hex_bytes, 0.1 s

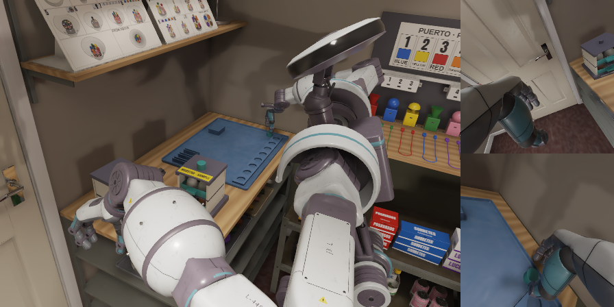R 280 868 1798, 0 100 1, -4 -1 100, 52, tips 21 22 153, 33 94 155, 9 94 155. L -271 627 606, -1 100 0, 96 1 -29, 60, tips 21 -18 153, 30 -98 155, 6 -98 155. Base. Camera 931, 3 51 86, 100 -5 0

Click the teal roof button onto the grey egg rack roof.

7F77FD8638008008009108008008008008008008008008008008008008008008007E6800800800800800800800800800800800800
